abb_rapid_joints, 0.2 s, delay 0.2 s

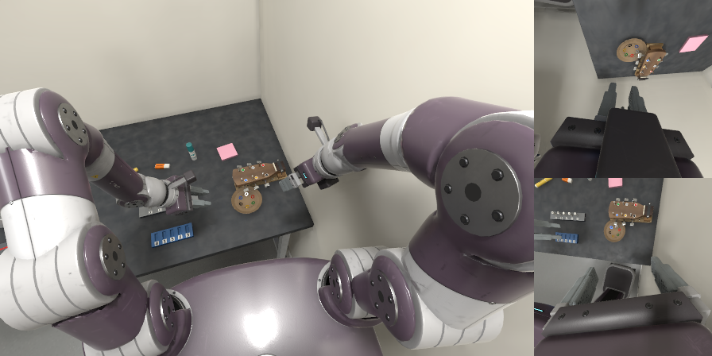R joints 5 -15 15 142 44 22 114, 331 -153 372, 37 23 -90, 40 -91 -8, 94. L joints 10 17 33 120 91 35 -8, 384 117 242, 25 -54 -80, 97 7 25, 25. Torso joints 882. Camera 10 -11 894, 53 -9 -84, -17 -99 0
T_ROB_R: MoveAbsJ [4.9,-14.5,15.0,141.9,43.7,22.5,114.0], vmax, fine, tool0;
T_ROB_R: g_MoveTo 94.0;
T_ROB_L: MoveAbsJ [10.3,17.3,32.6,120.2,90.7,35.3,-8.3], vmax, fine, tool0;
T_ROB_L: g_MoveTo 25.1;
Set_torso [881.7];

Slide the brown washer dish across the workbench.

T_ROB_R: MoveAbsJ [5.0,-14.5,15.1,141.9,43.7,22.6,113.9], vmax, fine, tool0;
T_ROB_L: MoveAbsJ [0.8,26.3,26.8,112.0,77.9,31.7,-3.3], vmax, fine, tool0;
